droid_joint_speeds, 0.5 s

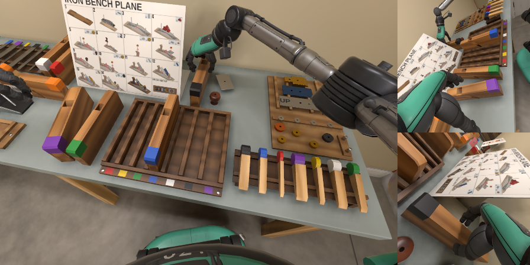R joints 77 22 -66 51 86 -57 -54, 688 -108 863, 20 -8 -98, 37 93 -1, 46, tips 15 16 125, 24 77 126, 7 77 126, -10 40 66, -21 39 60. L joints 35 59 -1 88 94 -100 -60, 467 401 969, 0 0 -100, -34 94 0, 96, tips 15 12 123, 21 -106 124, 4 -106 125, -13 -107 122, -28 -104 102. Torso joints 237. Base. Camera 133 -11 1276, 55 -9 -83, -14 -99 2

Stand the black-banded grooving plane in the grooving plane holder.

[0.00, 0.00, 0.00, 0.00, 0.00, 0.00, 0.00, 0.68, 0.000, 0.012, 0.000, 0.001, -0.015, 0.000, 0.000, -0.014, 0.000, 0.000, 0.000, 0.000, 0.000, 0.000, 0.000, 0.00, 0.00, 0.00, 0.00, 0.00, 0.00, 0.00, 0.00, 0.000, 0.000, 0.000, 0.000, 0.000, 0.000, 0.000, 0.000, 0.000, 0.000, 0.000, 0.000, 0.000, 0.000, 0.000, 0.000, 0.000, 0.000, 0.000]
